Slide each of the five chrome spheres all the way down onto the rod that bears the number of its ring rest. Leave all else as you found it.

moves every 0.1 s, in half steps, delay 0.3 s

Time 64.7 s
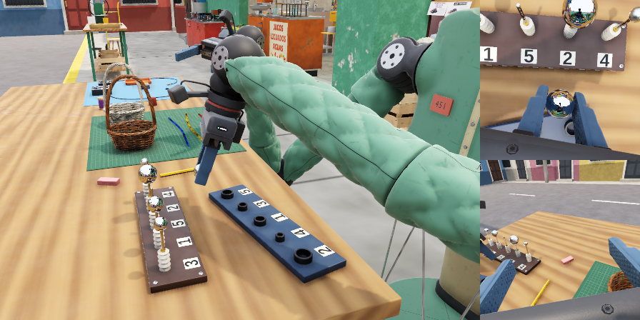C522 R469534498436515424423484562110e533642575 L474572412467594496489500599029e578556329

L453482455
L462490464
L476502476
L490506486
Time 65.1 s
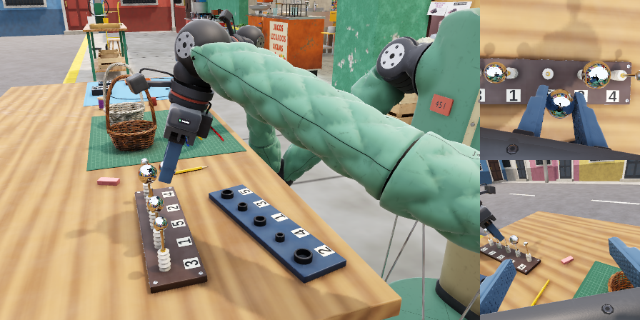C522 R469534498436515424423484562110e533642575 L463567402466594497491500600029e577553330

L499506494
hold
hold
hold
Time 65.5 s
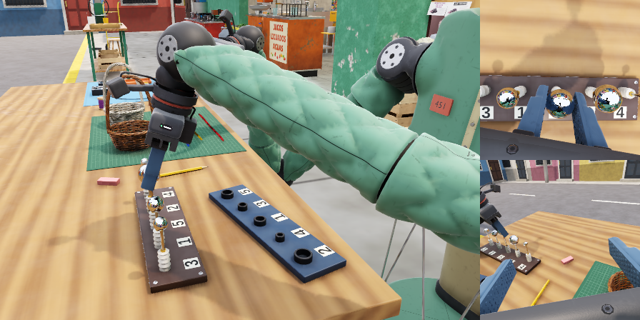C522 R469534498436515424423484562110e533642575 L458568398466594496491500600029e576552330

L502498501
L502502501
L502504501
L503504500
L503502500
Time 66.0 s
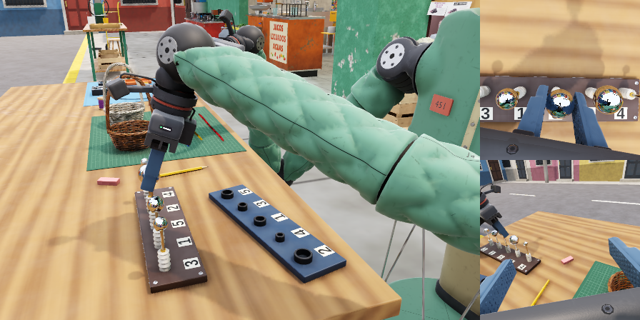C522 R470534498436515424423484562110e533642575 L458568398466594496491500600029e576552331

L503500500
L503500500
L503500500
L503502500
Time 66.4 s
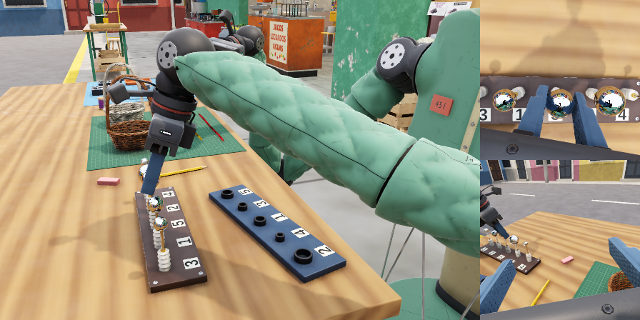C522 R470534498436515424423484562110e533642575 L458570398466594496490500600029e576553331

L503504500
hold
L503500500
hold
hold
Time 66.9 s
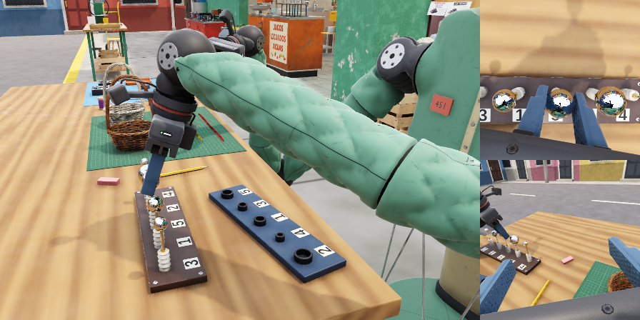C522 R470534498436515424423484562110e533642575 L458571398465594496490501600029e576554330

L503500500
L503504500
L503508500
L503510500
L503512500
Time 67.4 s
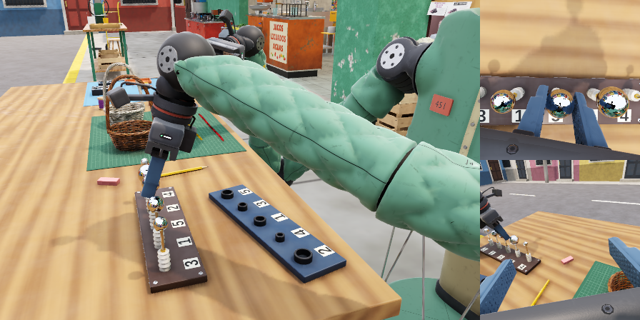C522 R470534498436515424423484562110e533642575 L458572398466594496491500600029e576554330

L503514500
hold
hold
L504504498501500498509
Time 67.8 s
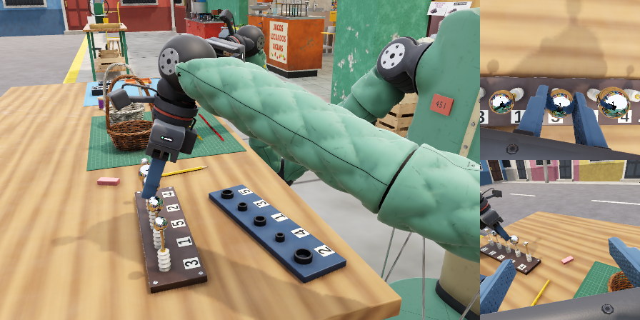C522 R470534498436515424423484562110e533642575 L458572398465594496490500600029e577555330

L504490498
L504486498500500500500
L504492498
L503500500
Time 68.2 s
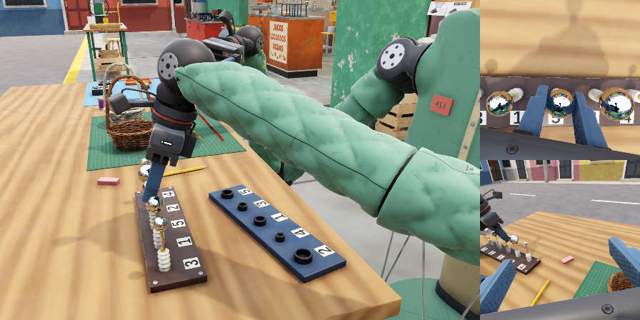C522 R469534498436515424423484562110e533642575 L458573398466594497491500600029e577555330

L503504500
L503506500
L504506498
hold
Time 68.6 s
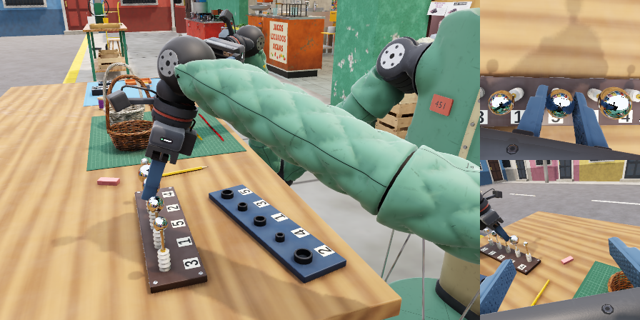C522 R470534498436515424423484562110e533642575 L458573398465594497491500600030e577555330

L504502498500500500509
hold
hold
hold
hold
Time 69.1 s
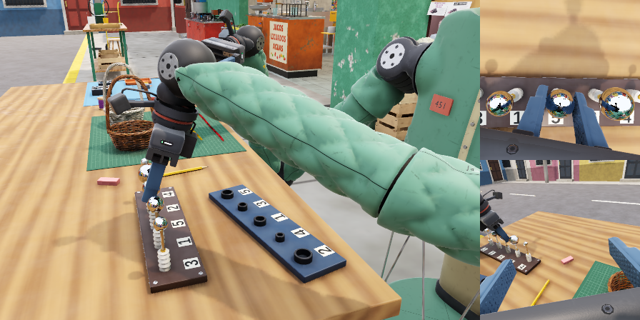C522 R470534498436515424423484562110e533642575 L458574398465594497491500600030e577556330

L504502498500500500490
L504504498
L502504497
hold
L501504498
hold
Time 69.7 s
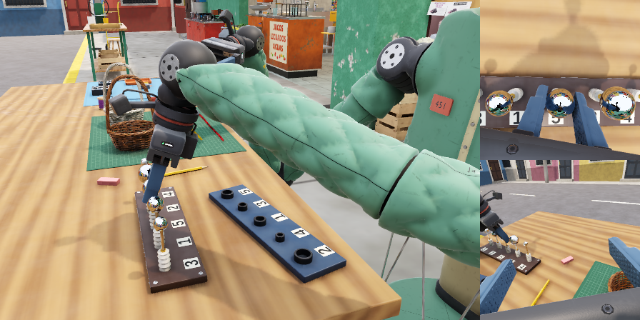C522 R470534498436515424423484562110e533642575 L458574398465594497491500600029e577556330

hold
hold
L502504497498500499512
hold
hold
L503500500
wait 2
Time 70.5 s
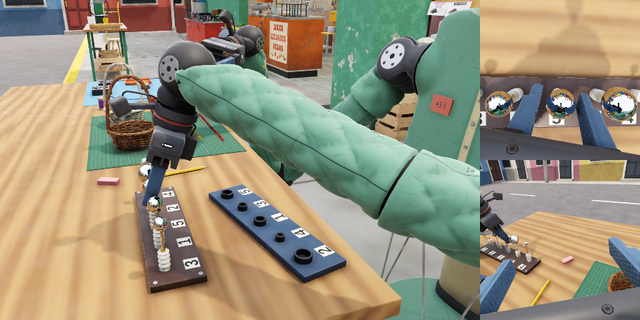C522 R469534498436515424423484562110e533642575 L458575397466594496491500600041e577556330

hold
hold
L501480498
L504460498
L510430492
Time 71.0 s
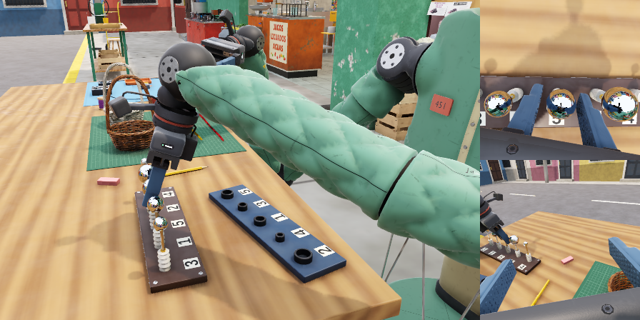C522 R470534498436515424423484562110e533642575 L458575398466594496491501600041e577556330

L519412487
L531412477
L537432472
L534458473
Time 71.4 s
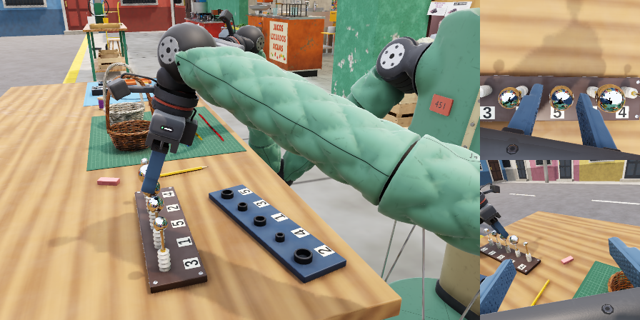C522 R469534498436515424423484562110e533642575 L459565397466594496491501600041e577553330

L525476478
L514490490
L507494497
hold
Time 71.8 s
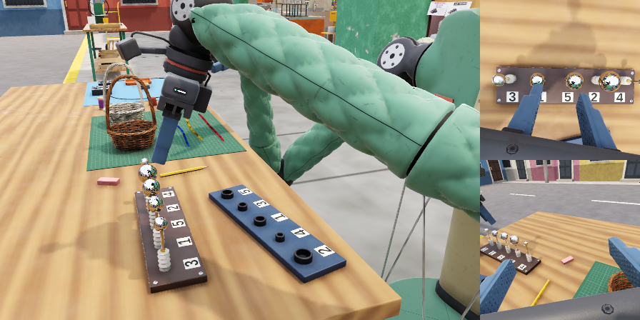C522 R470534498436515424423484562110e533642575 L466553391465594496491500600041e581546325

hold
hold
hold
hold
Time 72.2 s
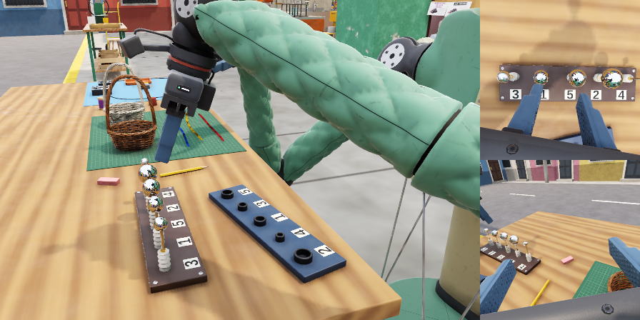C522 R469534498436515424423484562110e533642575 L466553391466594496491501600041e582546325

hold
L503498500
hold
hold
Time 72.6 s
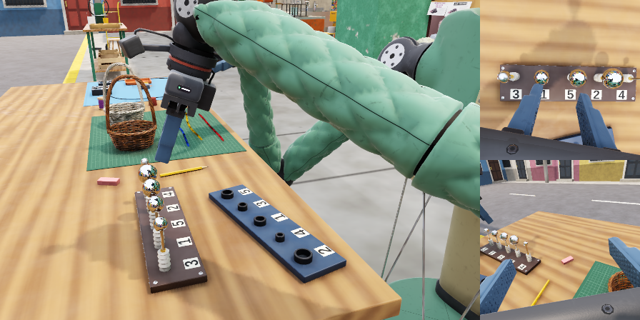C522 R470534498436515424423484562110e533642575 L466553391466594496491501600041e582546325

hold
hold
hold
hold
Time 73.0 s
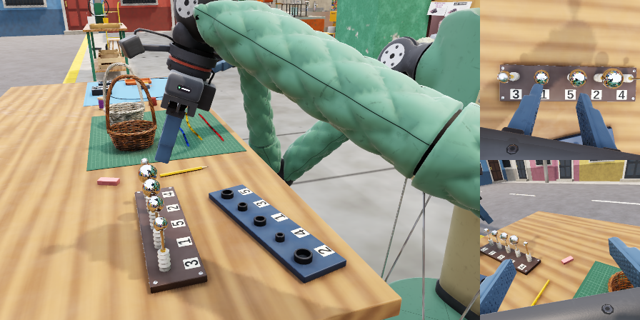C522 R469534498436515424423484562110e533642575 L466553391466594496491501600041e582546325

done
